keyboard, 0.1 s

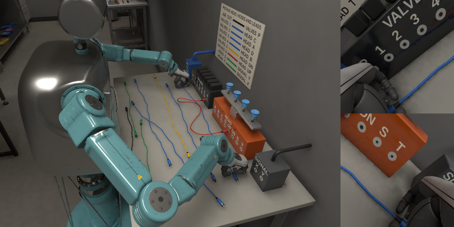R 240 720 573, 1 100 0, 97 -1 24, 7, tips 17 31 106, 18 63 108, 6 44 74. L 76 720 1218, 0 100 0, -92 0 -38, 7, tips 17 -31 106, 18 -63 108, 6 -43 74. Base. Camera 716, 0 60 80, 100 0 0

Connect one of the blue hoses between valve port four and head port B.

R> x7 L> x7
